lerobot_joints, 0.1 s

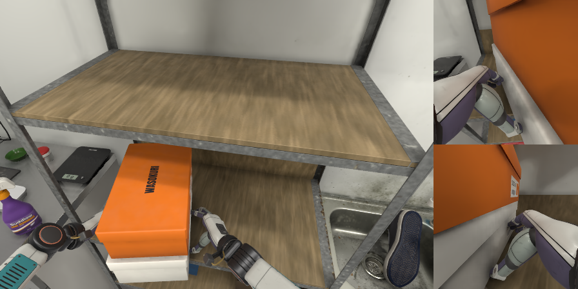R joints 18 10 -44 58 3 6 60, 537 46 45, 29 69 -66, 93 -3 37, 93, tips 10 -10 122, 18 104 119, 4 105 123, -13 106 120, -28 101 98. L joints 17 33 -24 64 86 -35 -17, 538 252 56, 4 -57 -82, -100 1 -5, 93, tips 12 10 121, 18 -105 118, 4 -105 123, -12 -106 119, -28 -102 98. Torso joints 688. Camera 114 -5 720, 78 -5 -62, -6 -100 0
{"right_j1.pos": 17.8, "right_j2.pos": 9.9, "right_j3.pos": -43.6, "right_j4.pos": 58.4, "right_j5.pos": 2.8, "right_j6.pos": 6.1, "right_j7.pos": 60.5, "right_grip.pos": 100, "right_thumb_x.pos": 10.4, "right_thumb_y.pos": -10.1, "right_thumb_z.pos": 121.9, "right_index_x.pos": 17.9, "right_index_y.pos": 104.1, "right_index_z.pos": 118.5, "right_middle_x.pos": 4.3, "right_middle_y.pos": 105.2, "right_middle_z.pos": 123.1, "right_ring_x.pos": -12.7, "right_ring_y.pos": 105.6, "right_ring_z.pos": 119.6, "right_little_x.pos": -28.4, "right_little_y.pos": 101.4, "right_little_z.pos": 98.5, "left_j1.pos": 16.7, "left_j2.pos": 33.2, "left_j3.pos": -24.1, "left_j4.pos": 63.5, "left_j5.pos": 86.2, "left_j6.pos": -34.5, "left_j7.pos": -16.5, "left_grip.pos": 100, "left_thumb_x.pos": 11.8, "left_thumb_y.pos": 10.2, "left_thumb_z.pos": 121.3, "left_index_x.pos": 17.8, "left_index_y.pos": -105.2, "left_index_z.pos": 118.1, "left_middle_x.pos": 3.8, "left_middle_y.pos": -105.3, "left_middle_z.pos": 122.8, "left_ring_x.pos": -12.5, "left_ring_y.pos": -105.7, "left_ring_z.pos": 119.3, "left_little_x.pos": -28.2, "left_little_y.pos": -101.8, "left_little_z.pos": 98.3, "t1.pos": 687.9}

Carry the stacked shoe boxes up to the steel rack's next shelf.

{"right_j1.pos": 17.7, "right_j2.pos": 10.6, "right_j3.pos": -44.3, "right_j4.pos": 61.9, "right_j5.pos": 3.2, "right_j6.pos": 3.6, "right_j7.pos": 60.9, "right_grip.pos": 100, "right_thumb_x.pos": 21.7, "right_thumb_y.pos": -9.9, "right_thumb_z.pos": 122.8, "right_index_x.pos": 23.8, "right_index_y.pos": 102.2, "right_index_z.pos": 119.5, "right_middle_x.pos": 4.6, "right_middle_y.pos": 105.3, "right_middle_z.pos": 122.6, "right_ring_x.pos": -12.7, "right_ring_y.pos": 105.5, "right_ring_z.pos": 119.6, "right_little_x.pos": -28.4, "right_little_y.pos": 101.8, "right_little_z.pos": 98.8, "left_j1.pos": 16.4, "left_j2.pos": 34.3, "left_j3.pos": -24.6, "left_j4.pos": 66.7, "left_j5.pos": 84.9, "left_j6.pos": -34.9, "left_j7.pos": -13.4, "left_grip.pos": 100, "left_thumb_x.pos": 21.4, "left_thumb_y.pos": 9.6, "left_thumb_z.pos": 122.3, "left_index_x.pos": 24.7, "left_index_y.pos": -101.2, "left_index_z.pos": 120.1, "left_middle_x.pos": 4.0, "left_middle_y.pos": -104.9, "left_middle_z.pos": 122.9, "left_ring_x.pos": -12.6, "left_ring_y.pos": -105.6, "left_ring_z.pos": 119.4, "left_little_x.pos": -28.4, "left_little_y.pos": -101.5, "left_little_z.pos": 98.4, "t1.pos": 688.0}
